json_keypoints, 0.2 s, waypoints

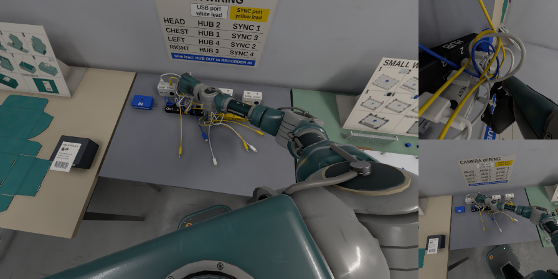R 698 -122 89, 83 -32 -45, 38 93 3, 2, tips 18 34 106, 19 58 108, 6 45 63, -10 43 56, -22 42 51. Base. Head -18 65. Camera 110 -22 741, 39 -13 -91, -31 -95 0
{"arm": {"points": [598.1, -83.3, 143.1, 693.7, -132.3, 88.4, 702.1, -111.6, 89.1], "thumb": [18.1, 33.9, 106.4], "index": [19.1, 57.5, 108.0], "middle": [6.4, 45.0, 62.8], "ring": [-9.8, 42.9, 55.5], "little": [-22.0, 41.9, 50.7]}, "base": [0.0, 0.0, 0.000], "head": [-0.316, 1.142]}

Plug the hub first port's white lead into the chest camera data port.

{"arm": {"points": [596.8, -83.5, 135.7, 692.7, -131.5, 81.0, 700.3, -113.0, 81.6], "thumb": [18.6, 44.9, 100.9], "index": [20.6, 46.5, 102.5], "middle": [6.4, 45.0, 62.9], "ring": [-9.9, 43.1, 55.4], "little": [-21.5, 41.5, 51.0]}, "base": [0.0, -0.1, 0.000]}
